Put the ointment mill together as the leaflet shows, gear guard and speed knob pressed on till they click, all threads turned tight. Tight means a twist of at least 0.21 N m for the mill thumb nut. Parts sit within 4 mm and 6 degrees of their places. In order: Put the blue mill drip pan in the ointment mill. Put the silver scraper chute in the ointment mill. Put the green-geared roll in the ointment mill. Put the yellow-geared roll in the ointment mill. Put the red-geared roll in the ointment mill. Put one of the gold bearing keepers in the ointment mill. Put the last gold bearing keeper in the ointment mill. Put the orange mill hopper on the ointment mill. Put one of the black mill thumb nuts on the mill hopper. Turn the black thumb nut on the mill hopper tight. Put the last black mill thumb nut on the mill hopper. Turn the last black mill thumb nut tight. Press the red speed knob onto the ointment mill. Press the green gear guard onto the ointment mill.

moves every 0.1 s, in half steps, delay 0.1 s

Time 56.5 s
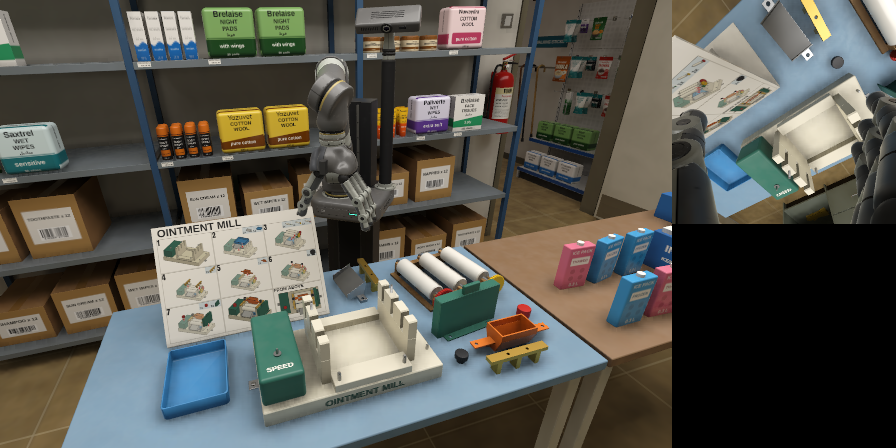C526 R498593464500600500593500463152t500408676i530590678m500590678r470590678e498521563

hold
R500498500
R500492500e500492500
R500484500e500482500
R500476500e500474500
R498470500e500470500
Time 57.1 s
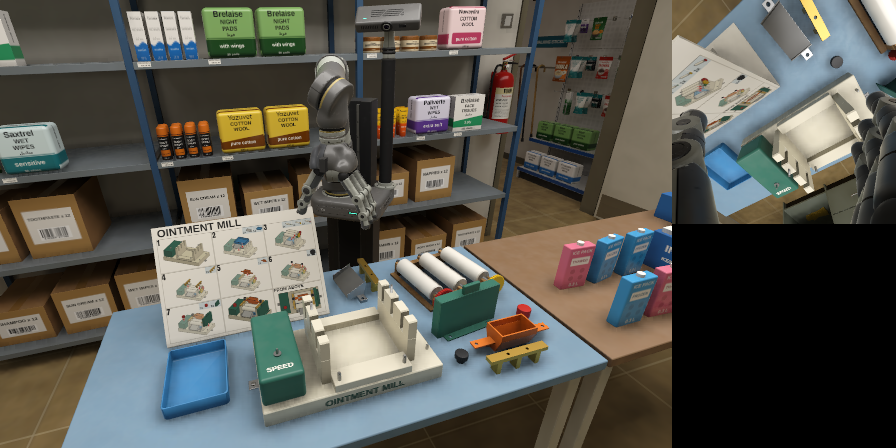C526 R498590464500600500593500463152t500408676i530590678m500590678r470590678e498517563

R498462500e500464500
R500456500e500460500
R500450500e500458500
R500450500e500458500
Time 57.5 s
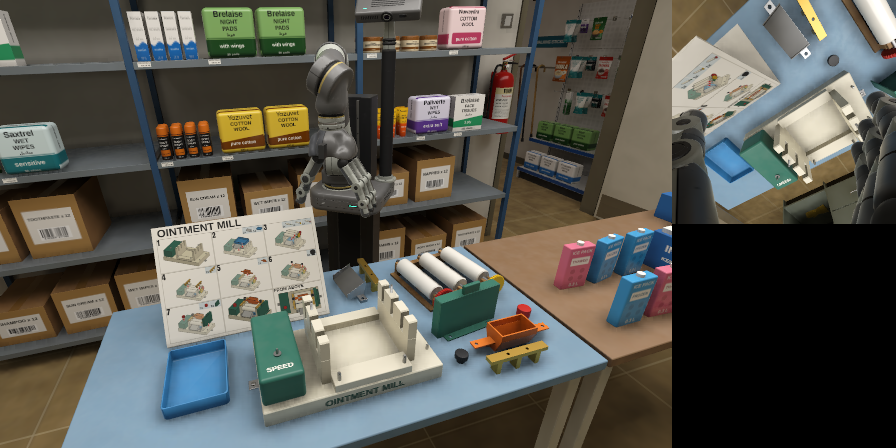C526 R498581464500600500593500463152t500408676i530590678m500590678r470590678e498509563

R500454500e500458500
R500460502e500458500
R500462500e500460500
R500460500e500460500
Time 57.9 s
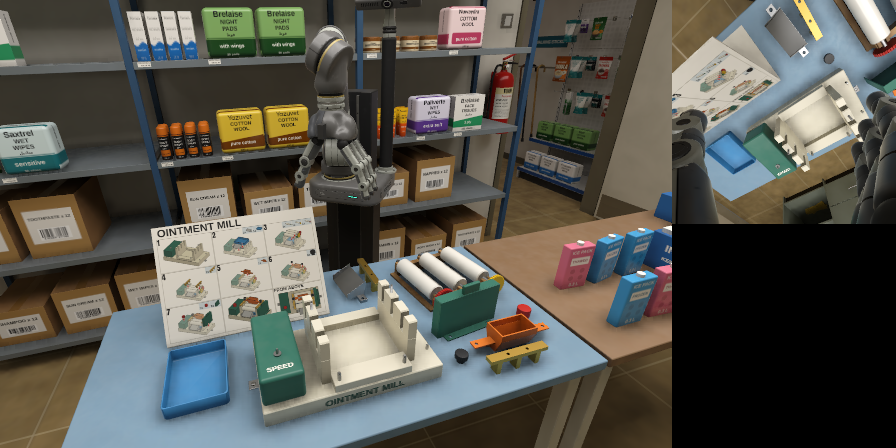C526 R498571465500600500593500463152t500408676i530590678m500590678r470590678e498499563

R500458500e500460500
R500460500e500460500
R500460500e500460500
R500460500e500460500
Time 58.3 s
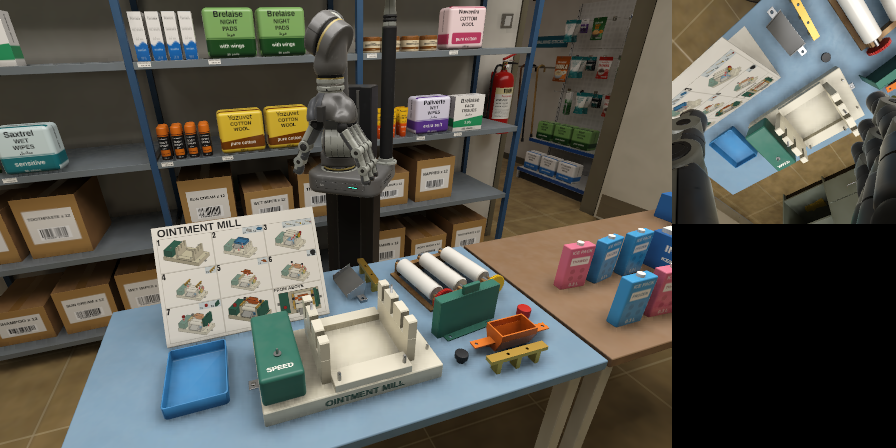C526 R498562464500600500593500463152t500408676i530590678m500590678r470590678e498490563

R500460500e500460500
R498458500e500460500
R498460500e500460500
R500462500e500460500
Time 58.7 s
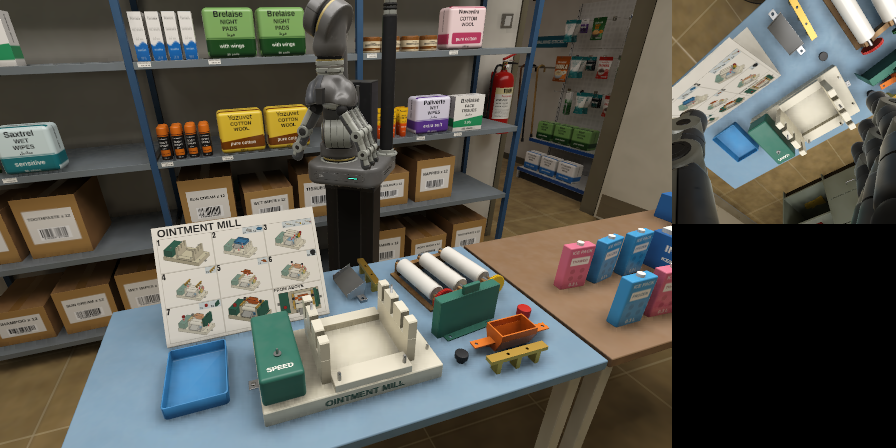C526 R498553464500600500593500463152t500408676i530590678m500590678r470590678e498481563

R500460502e500460500
R500460502e500460500
R500462500e500460500
R500460500e500460500
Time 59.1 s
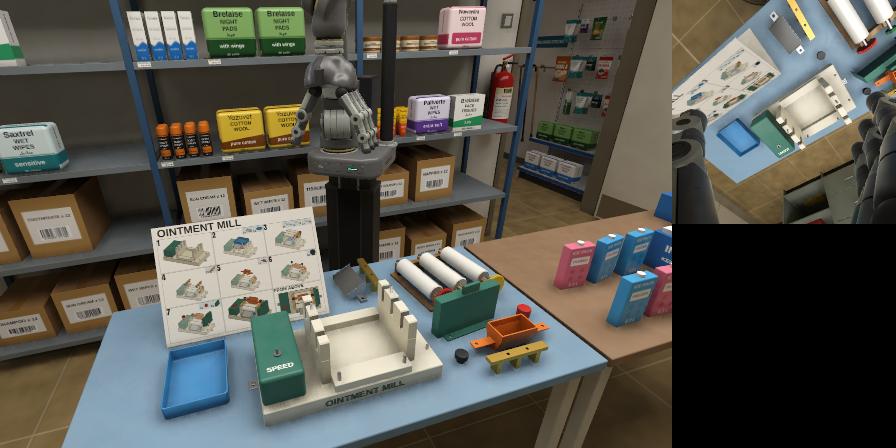C526 R498544465500600500593500463152t500408676i530590678m500590678r470590678e498472563

R500462500e500460500
R500460500e500460500
R500460500e500460500
R500460500e500460500
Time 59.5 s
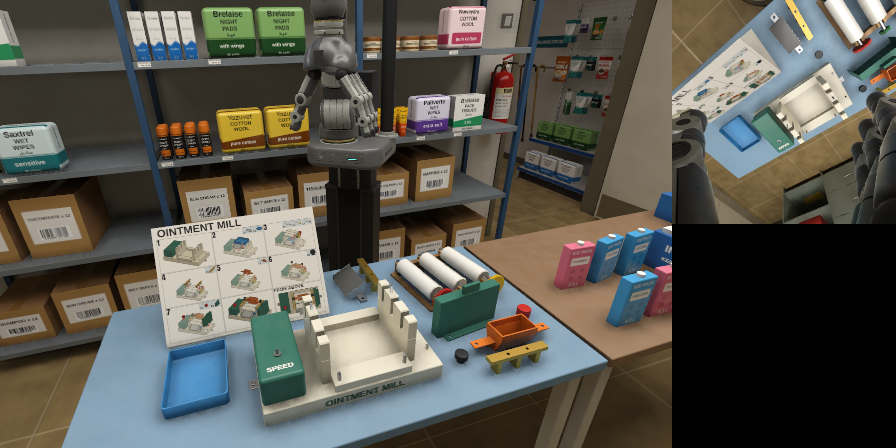C526 R498535465500600500593500463152t500408676i530590678m500590678r470590678e498463563

R500458500e500460500
R498458500e500460500
R498460500e500460500
R500460500e500460500
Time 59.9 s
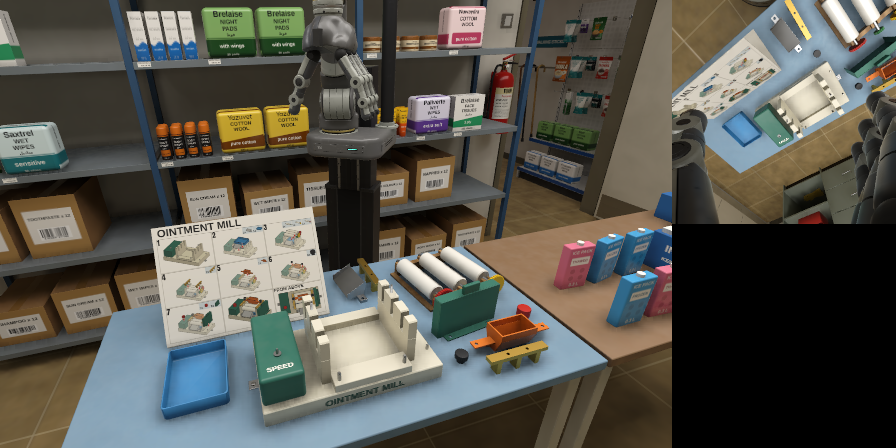C526 R498526465500600500593500463152t500408676i530590678m500590678r470590678e498454563

R500462500e500460500
R500462500e500460500
R500462500e500460500
R500468500e500460500
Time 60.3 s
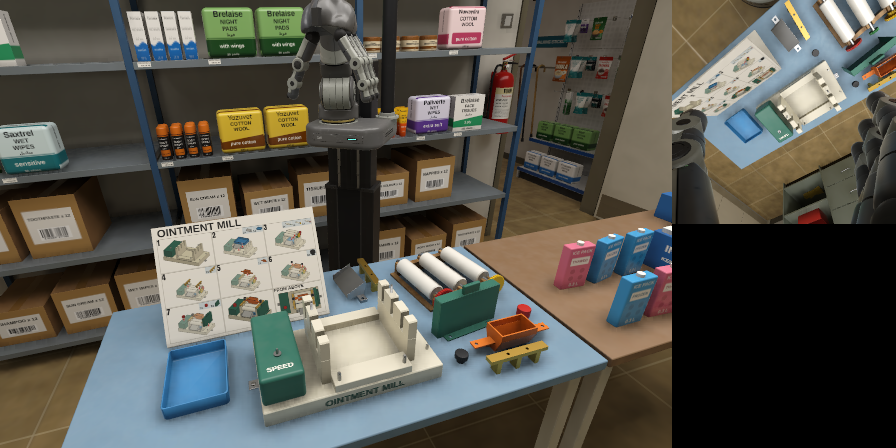C526 R498518464500600500593500463152t500408676i530590678m500590678r470590678e498445563

R500478500e500466500
R500486500e500480500
R500492500e500492502
hold
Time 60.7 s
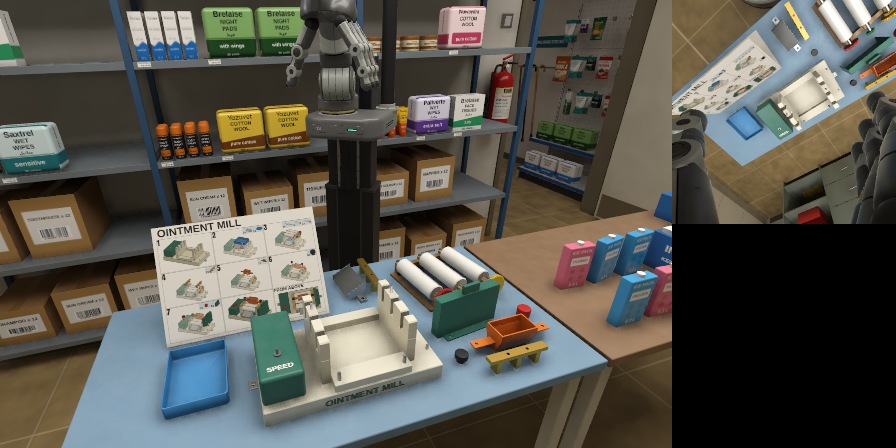C526 R498513464500600500593500463152t500408676i530590678m500590678r470590678e498441563

hold
hold
B505500503
B515500510
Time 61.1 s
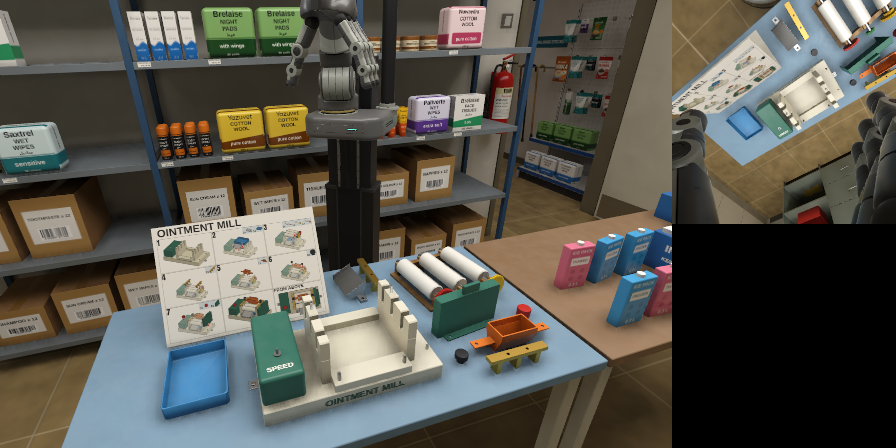C526 R498513464500600500593500463152t500408676i530590678m500590678r470590678e498441562

B528500518
B541501526
B550502533
R502502498 B556502536
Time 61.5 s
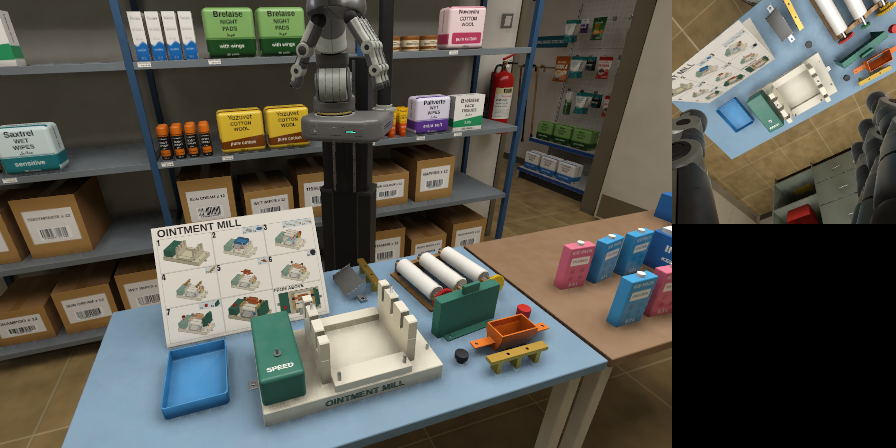C526 R505513448500600500596500471152t500408676i530590678m500590678r470590678e497440546

B559502536
B559502537
B556502535
B549501531
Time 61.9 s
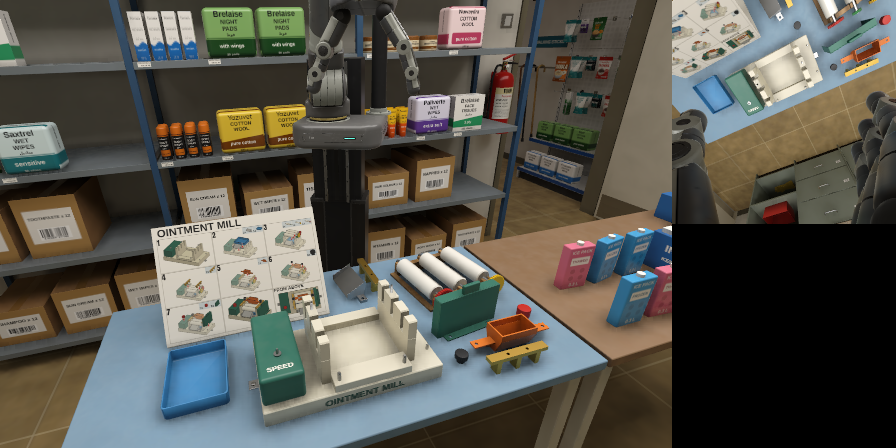C526 R516513424500600500598500482152t500408676i530590678m500590678r470590678e497440521

B539501525
B528501518
R498496504 B515500509
hold
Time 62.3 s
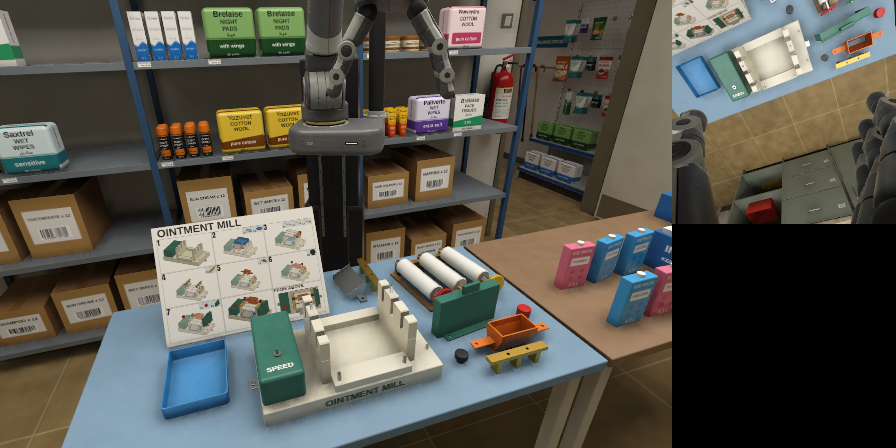C526 R523513412500600500599500487152t500408676i530590678m500590678r470590678e499441508

hold
hold
hold
hold
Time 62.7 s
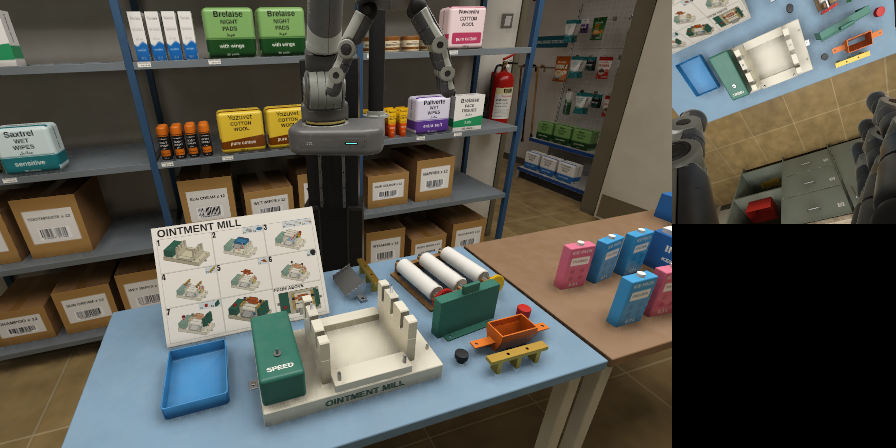C526 R523513413500600500599500487152t500408676i530590678m500590678r470590678e498441508

hold
hold
hold
R500500500
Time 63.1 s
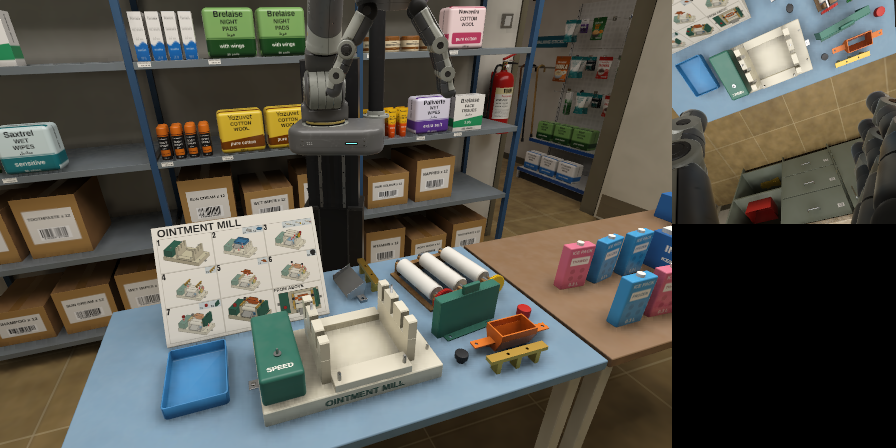C526 R523513413500600500599500487152t500408676i530590678m500590678r470590678e499441508

hold
R486514498500498500500
R466538496500496500500
R442564492500494500500
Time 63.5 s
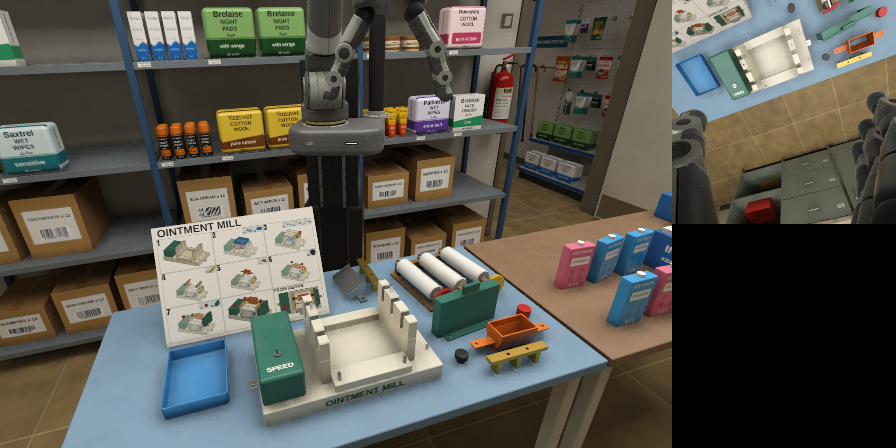C526 R520517412500600500599500489152t500408676i530590678m500590678r470590678e497441508

R422580490500492500500
R410584490500492498500
R406584488500492498500
R406584488498490500500
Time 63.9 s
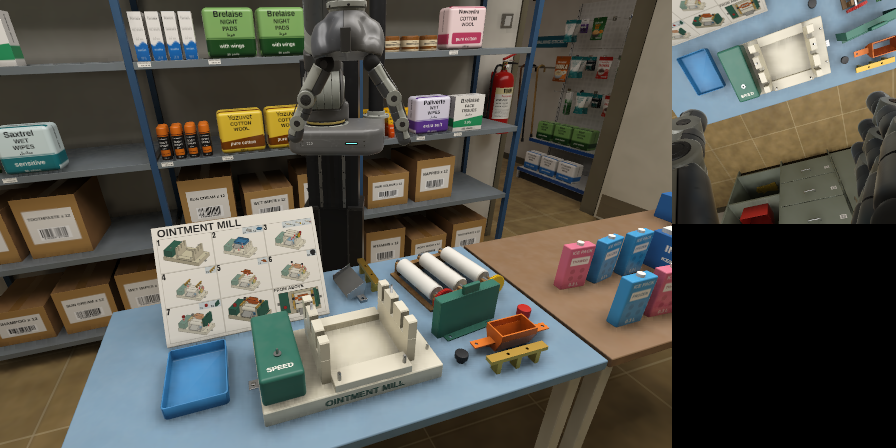C526 R501536410501600501600499495152t500408676i530590678m500590678r470590678e492442505

R406582488498490500500
R406580490500490500500
R404582488500492500500
R404582488498492500500
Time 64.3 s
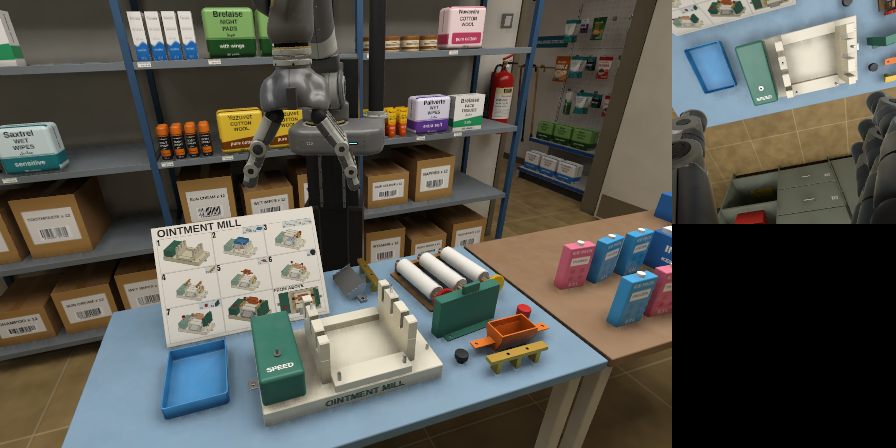C526 R479554408501600501600499503152t500408676i530590678m500590678r470590678e484447498

R404582490498490500500
R406582490498490500500
R408586488498492500500
R414592488498492500500
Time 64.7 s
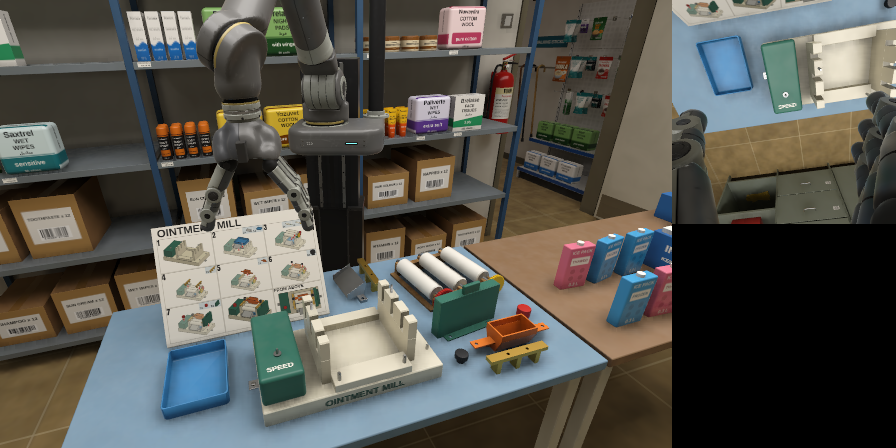C526 R458573406501600501600498510152t500408676i530590678m500590678r470590678e473455489

R420596490498490500500
R428600492498490500500
R432604492498492502500
R436608490498492502500
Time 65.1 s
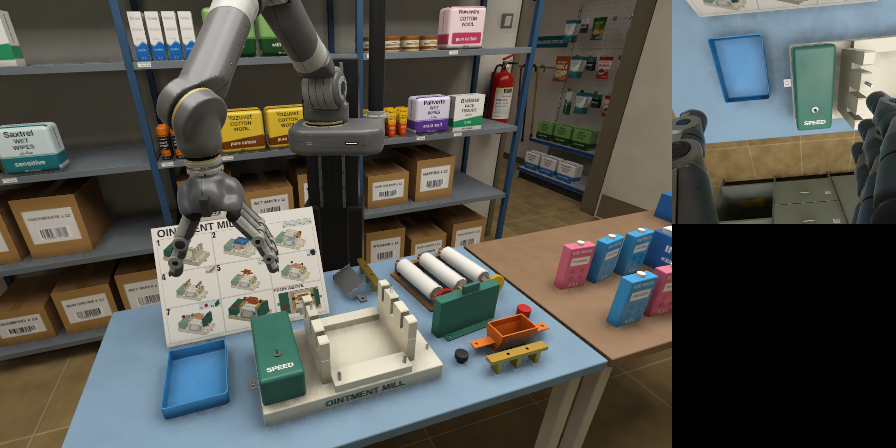C526 R442596404502600501599498517152t500408676i530590678m500590678r470590678e462469480

R440610490498490500500
R442610492498490500500e460582466
R444608494498492500500e464584470
R452598492498492500500
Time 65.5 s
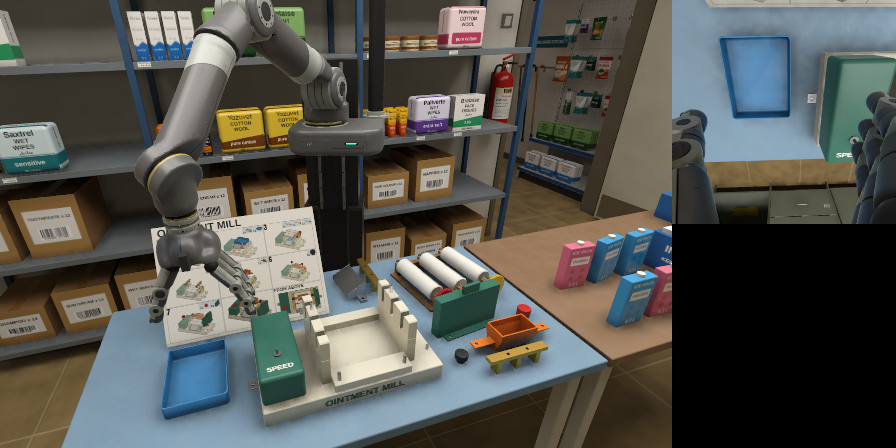C526 R428620403502600502597497524152t500408676i530590678m500590678r470590678e452488473

R458586492498494502500
R466572494498494502500
R472562496498494500500
R482540496
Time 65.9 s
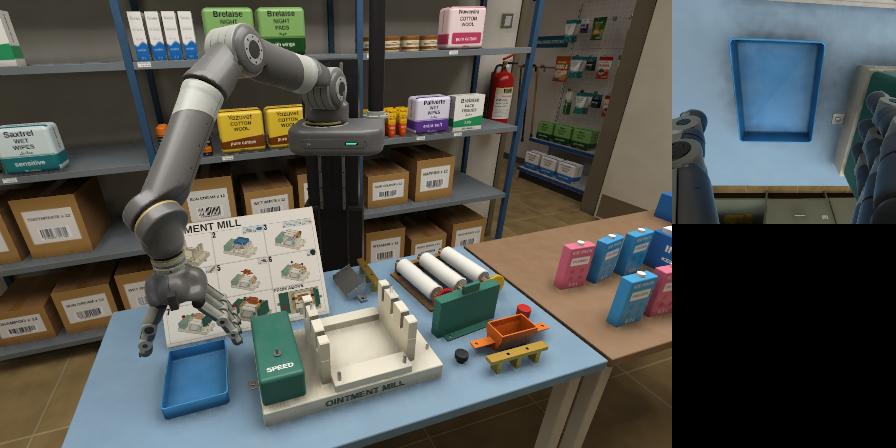C526 R420637401502600502596497529152t500408676i530590678m500590678r470590678e446503469

R492516498
hold
hold
R500502500t500501500i500499500m500499500r500499500
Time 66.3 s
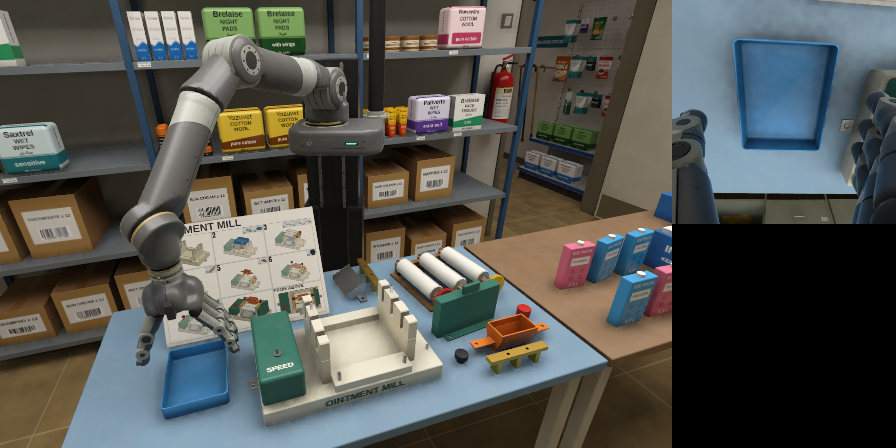C526 R419639401502600501596498529152t500408676i530590678m500590678r470590678e446505469

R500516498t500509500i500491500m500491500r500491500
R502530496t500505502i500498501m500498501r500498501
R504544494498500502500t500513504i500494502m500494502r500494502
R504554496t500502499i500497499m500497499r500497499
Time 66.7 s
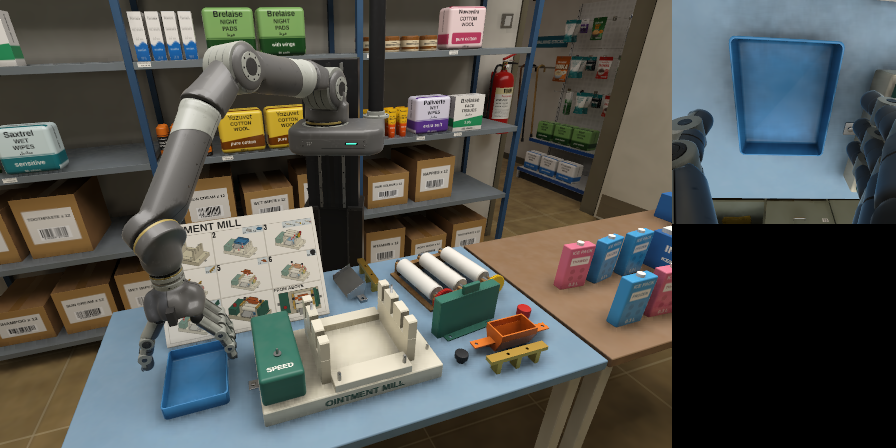C526 R419646401502600501596498529147t500415678i530586679m500586679r470586679e446510468

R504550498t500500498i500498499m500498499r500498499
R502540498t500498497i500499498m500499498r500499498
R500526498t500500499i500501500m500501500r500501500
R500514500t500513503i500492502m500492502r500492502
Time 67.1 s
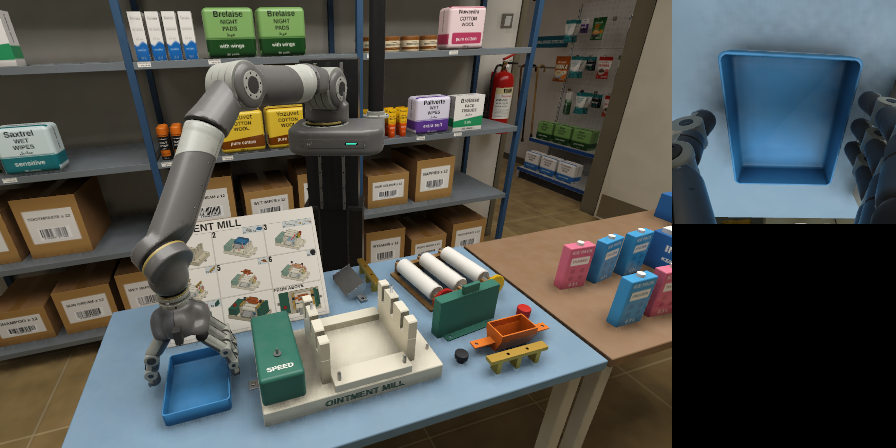C526 R420655400502600500596498529142t500417676i530582678m500582678r470582678e446518467

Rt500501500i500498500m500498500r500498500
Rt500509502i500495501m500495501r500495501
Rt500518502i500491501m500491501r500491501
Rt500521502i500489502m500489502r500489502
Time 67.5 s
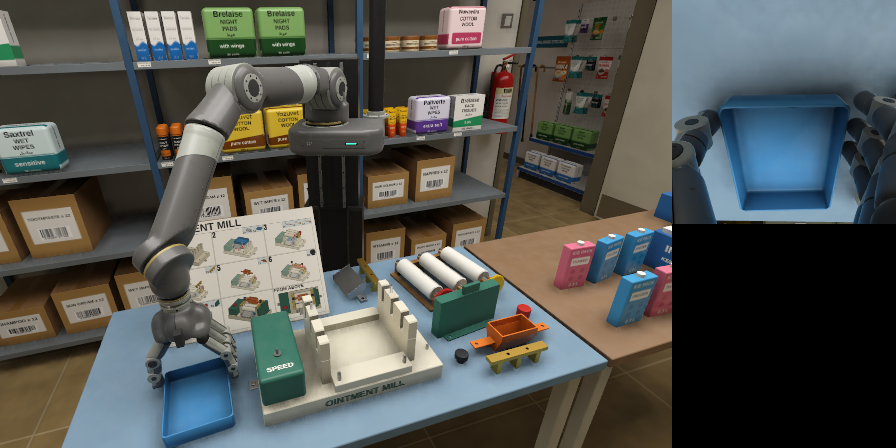C526 R420655400501600500596499529127t500426678i530575680m500576680r470577679e446519467

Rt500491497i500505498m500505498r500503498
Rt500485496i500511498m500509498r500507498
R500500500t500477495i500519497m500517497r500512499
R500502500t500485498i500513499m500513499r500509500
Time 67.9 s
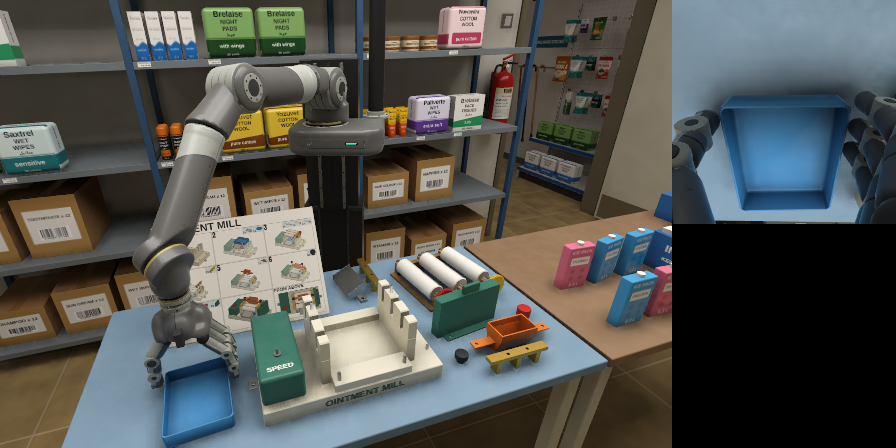C526 R420655400501600500596499529148t500413676i530585678m500585678r470584678e446519467

Rt500494500i500505500m500506500r500507500
R500498500r500502500
R500494500m500498501
R500486502
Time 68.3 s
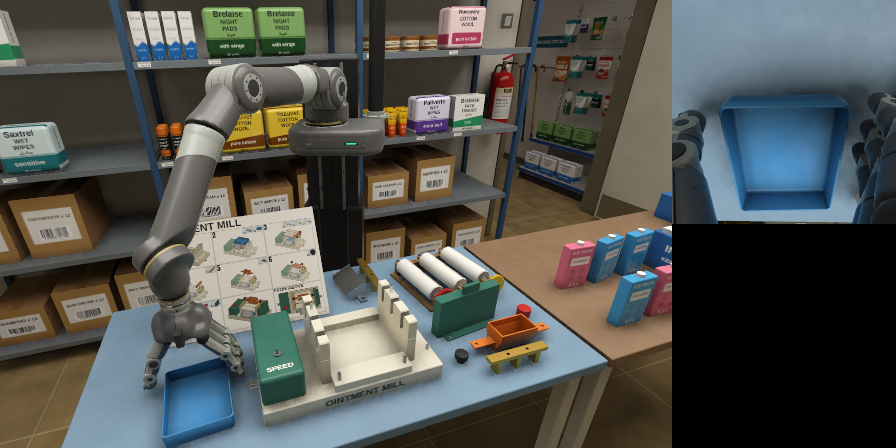C526 R420655400501600500596499529152t500407675i530591678m500591678r470591678e446519467

R500464500
R500440498500498500500
R504434492
R508444480502496500500
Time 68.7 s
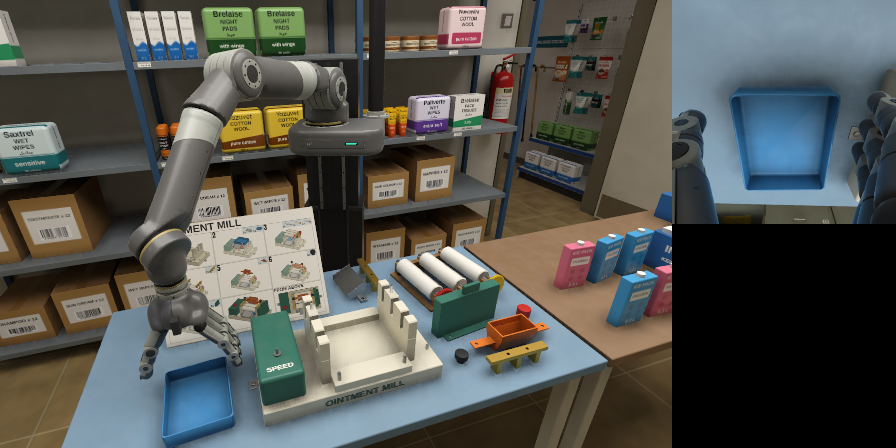C526 R420644399501600500595499530152t500407675i530591678m500591678r470590678e446509468

R516464460502494500500
R522482444500494500500
R520496448500494500500
R516500460
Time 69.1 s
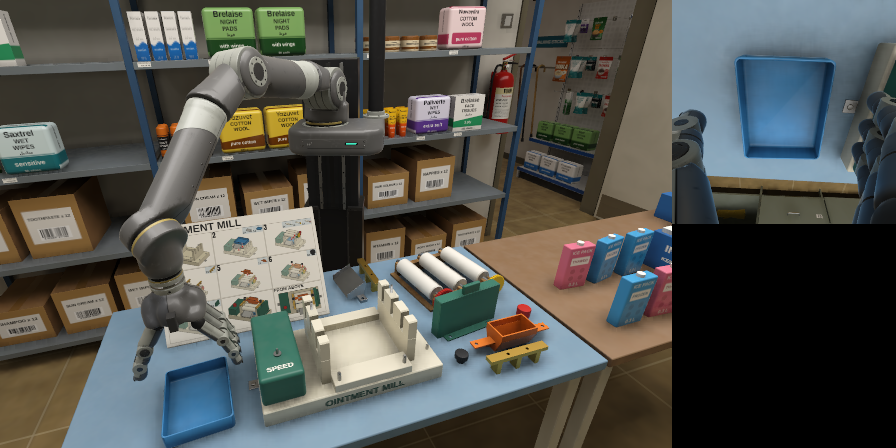C526 R424639389501600500594499534152t500407675i530591678m500591678r470590678e450513465

R508502480
hold
hold
hold
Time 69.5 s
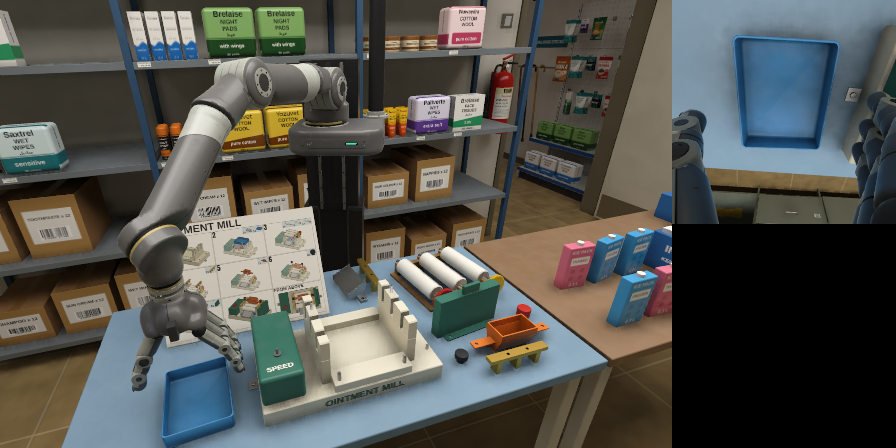C526 R425639386501600500594499535152t500407675i530591678m500591678r470590678e451516464

R498516498t500506500i500491500m500491500r500494500
R500532498i500489500m500489500
R500548500t500505500i500496500m500496500r500495500
R500554498500500498500t500504500i500498500m500498500r500495500
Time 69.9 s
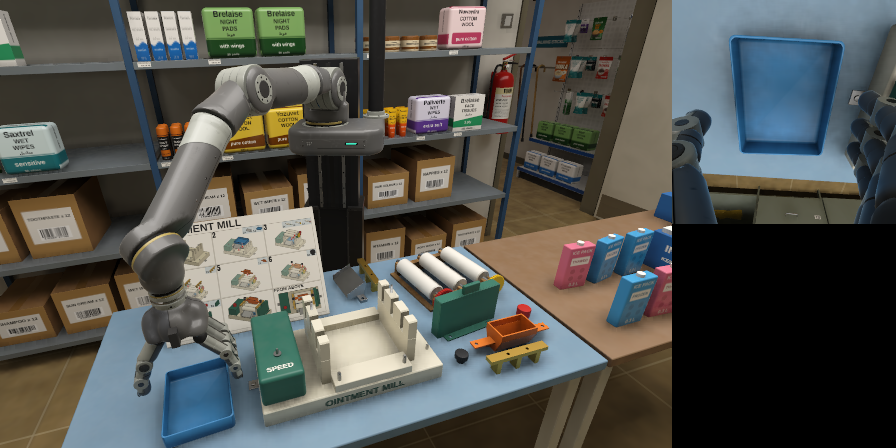C526 R425645386501600500594499534145t500413676i530581678m500581678r470584678e451522464

R500552500t500504500i500499500m500499500
R500540500t500504500
R500526500t500507502i500496501m500497501r500496501
R500514500t500501500i500500499m500500499r500500499
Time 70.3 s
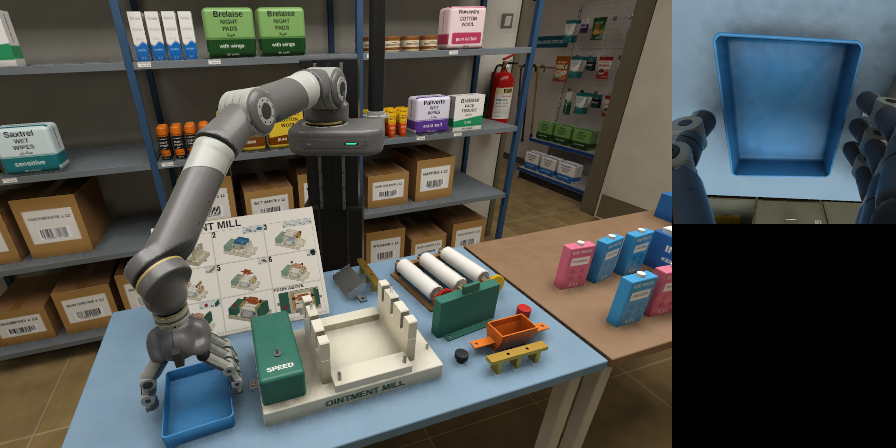C526 R425655386502600501594497535138t500418676i530580678m500580679r470580678e452532464

Rt500506502i500497501m500497501r500496501
Rt500498499i500501500m500501500r500502500
Rt500498499m500501500
hold
Rt500503499i500497499m500498499r500497499
Rt500511499i500490499m500490499r500489499
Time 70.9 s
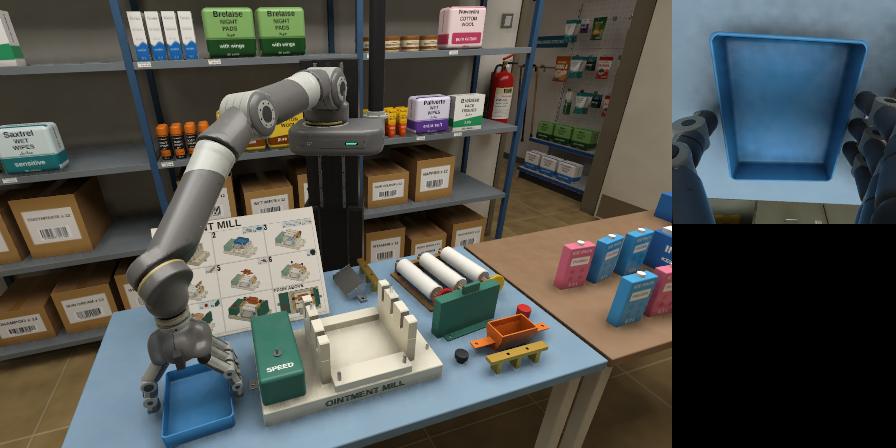C526 R425655386502600500594498535138t500418676i530579679m500579679r470580678e452532464

Rt500507500i500499500m500499500r500498500
Rt500504501i500500501m500500501r500500501
R500500500t500509502i500497501m500498501r500498501
Rt500514503i500492502m500492502r500493502
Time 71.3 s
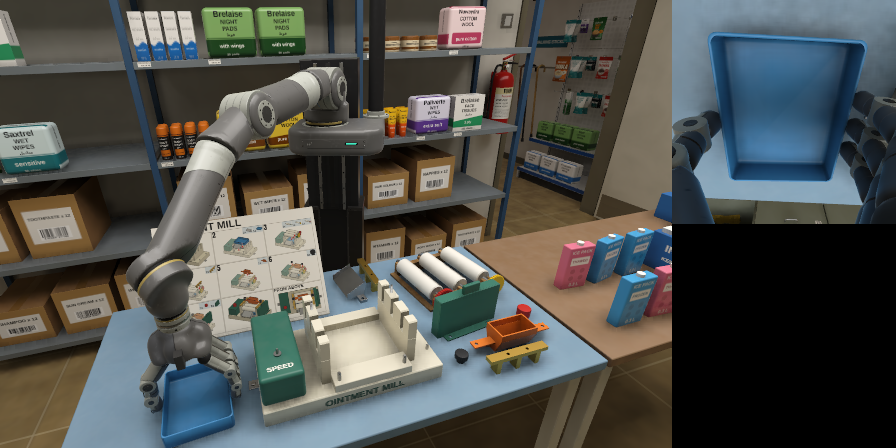C526 R425655386502600500594498534128t500424676i530576679m500576679r470576678e452532464

Rt500514502i500493501m500493501r500493501
Rt500514501i500492501m500492501r500492501
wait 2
Rt500514502
R500494502
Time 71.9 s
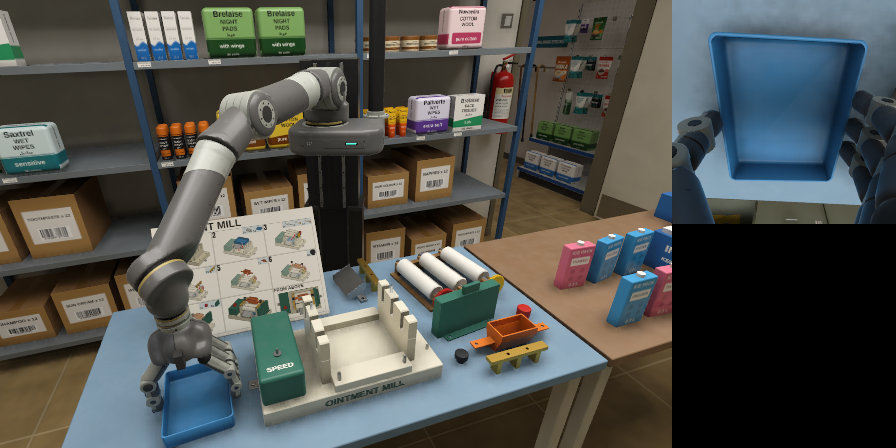C526 R425655386502600500594498534125t500426676i530574679m500574679r470574678e452532464

R500466502
R502430502500502500500
R510394508500514500500
R526380516500530500500e506370514
